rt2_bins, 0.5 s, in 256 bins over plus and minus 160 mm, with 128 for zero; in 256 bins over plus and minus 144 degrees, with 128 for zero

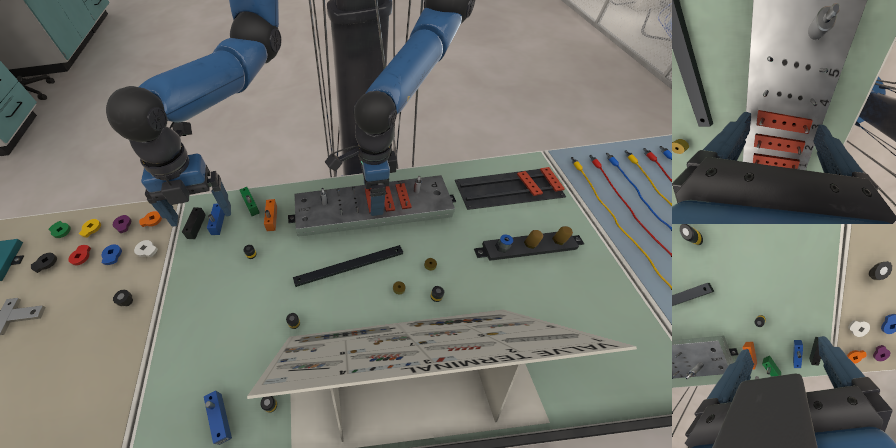R 450 -453 161, 0 0 -100, 0 -100 0, 94. L 399 -91 55, 0 0 -100, -100 8 0, 88. Base. Camera 913 -233 659, -60 5 -80, 19 98 -7

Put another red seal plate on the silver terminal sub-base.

0 128 128 128 128 128 128 0 134 218 139 128 128 130 0 128 128 128
